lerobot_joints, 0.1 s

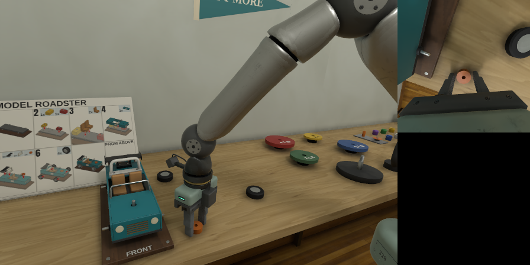R joints 4 39 -4 104 4 38 19, 551 -65 855, 0 0 -100, -50 -87 0, 43. Torso joints 516. Base. Camera 504 402 1250, 10 -95 -31, -99 -11 3
{"j1.pos": 3.8, "j2.pos": 38.6, "j3.pos": -4.4, "j4.pos": 103.9, "j5.pos": 4.3, "j6.pos": 37.7, "j7.pos": 19.3, "grip.pos": 40, "t1.pos": 516.4, "forward.pos": 0.0, "left.pos": 0.0, "turn_left.pos": 0.0}

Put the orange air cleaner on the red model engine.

{"j1.pos": 3.8, "j2.pos": 38.6, "j3.pos": -4.4, "j4.pos": 103.9, "j5.pos": 4.3, "j6.pos": 37.7, "j7.pos": 19.3, "grip.pos": 25, "t1.pos": 516.4, "forward.pos": 0.0, "left.pos": 0.0, "turn_left.pos": 0.0}
